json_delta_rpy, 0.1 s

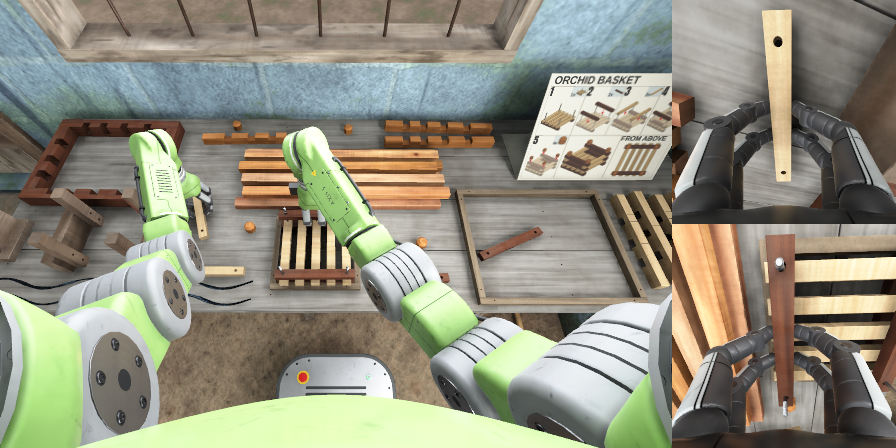R 515 54 875, 1 -2 -100, -100 0 -1, 15, tips 18 -16 146, 18 16 146, -18 16 146, -18 -15 146. L 568 403 816, 0 0 -100, -28 96 0, 15, tips 19 12 146, 18 -19 146, -18 -17 146, -18 14 146. Base. Head 0 62. Camera 98 2 1604, 47 0 -88, 0 -100 0

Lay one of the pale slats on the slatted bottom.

{"right": {"position": {"x": 0.5, "y": -0.2, "z": -7.7}, "grip": 0.00}, "left": {"grip": 0.01}}
